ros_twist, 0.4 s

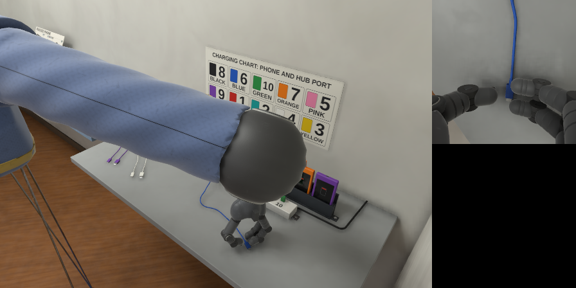R 562 -535 868, -10 -6 -99, 94 -35 -7, 15, tips 0 -20 159, 15 18 160, -15 18 160. Base. Camera 35 -951 1661, 58 61 -54, 73 -69 1

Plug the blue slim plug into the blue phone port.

twist: {linear: {x: 0.007, y: 0.004, z: -0.002}, angular: {x: 0.00, y: 0.00, z: -0.04}}
gripper: {position: 0.015}
thumb: {thumb_x: 0.000, thumb_y: 0.000, thumb_z: 0.000}
index: {index_x: 0.000, index_y: 0.000, index_z: 0.000}
middle: {middle_x: 0.000, middle_y: 0.000, middle_z: 0.000}
cmd_vel: {linear: {x: 0.000, y: 0.000}, angular: {z: 0.000}}
